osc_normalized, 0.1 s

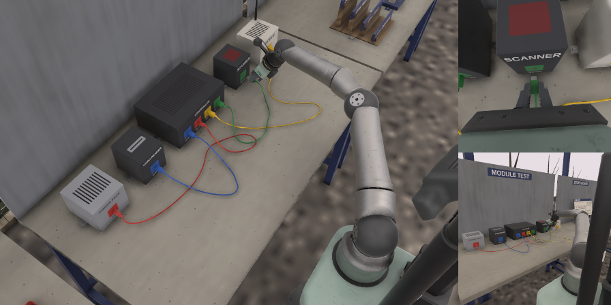R 692 -445 60, 53 0 -85, 0 -100 0, 17. Camera 73 654 1217, 34 -51 -79, -83 -56 1

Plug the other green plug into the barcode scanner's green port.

[0.022, -0.003, 0.000, 0.000, 0.000, 0.000, 0.86]
